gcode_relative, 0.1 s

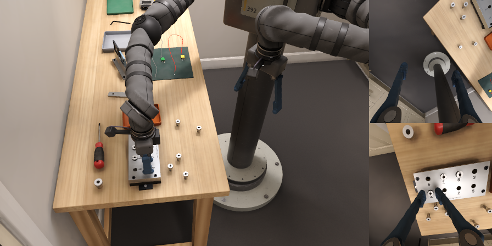R 677 -122 60, 0 0 -100, -80 -59 0, 27. L 403 104 232, 0 0 -100, -22 -98 0, 124. Camera 1118 258 916, -57 -32 -75, -50 87 0

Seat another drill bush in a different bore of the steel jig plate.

T1 G91 G1 X0.1 Y-0.2 Z-2.1
